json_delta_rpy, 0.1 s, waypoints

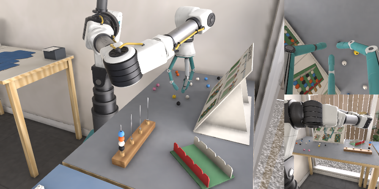R 443 -247 898, 0 0 -100, -26 97 0, 28, tips 0 -20 199, 17 10 199, -18 10 200. Base. Camera 421 -1143 1283, -15 89 -43, 99 16 0

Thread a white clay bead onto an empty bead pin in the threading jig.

{"arm": {"position": {"x": 31.6, "y": 97.0, "z": -39.7}, "rotation": {"roll": 0.0, "pitch": 0.1, "yaw": -0.5}, "thumb": {"thumb_x": 0.0, "thumb_y": -0.1, "thumb_z": 0.0}, "index": {"index_x": 0.0, "index_y": 0.1, "index_z": -0.1}, "middle": {"middle_x": 0.8, "middle_y": -0.7, "middle_z": -0.1}}, "base": {"forward": 0.0, "left": -0.2, "turn_left": 0.0}}
